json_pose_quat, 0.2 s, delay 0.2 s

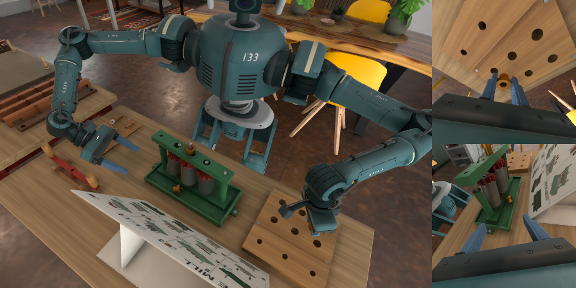R 401 -200 915, -21 82 -54, 97 24 -1, 80. L 367 360 879, -9 21 -97, -92 -40 0, 28. Base. Camera 740 201 1475, -66 -24 -72, -38 92 5
{"right": {"position": [0.401, -0.200, 0.915], "rotation": [0.382, -0.542, -0.688, -0.294], "gripper": 0.080}, "left": {"position": [0.367, 0.360, 0.879], "rotation": [0.062, -0.830, 0.546, 0.094], "gripper": 0.028}, "base": [0.000, 0.000, 0.000]}

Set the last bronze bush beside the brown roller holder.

{"right": {"position": [0.401, -0.200, 0.916]}, "left": {"position": [0.376, 0.357, 0.846], "rotation": [0.078, -0.828, 0.543, 0.118], "gripper": 0.001}}
